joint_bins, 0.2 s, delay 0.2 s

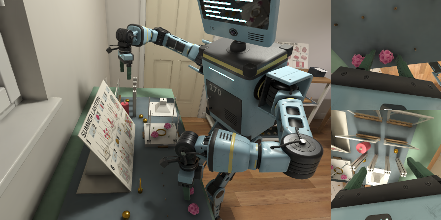R joints 136 63 -107 96 -78 95 -148, 484 -400 1092, 1 1 -100, 0 -100 -1, 110. L joints 101 48 -95 98 83 -89 4, 476 293 892, -12 12 -99, -73 -68 0, 56. Torso joints 459. Base. Camera 827 648 1514, -45 -73 -51, -88 47 8

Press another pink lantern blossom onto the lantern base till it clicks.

128 128 128 128 128 128 128 255 128 127 128 127 128 127 128 59 128 128 128 128
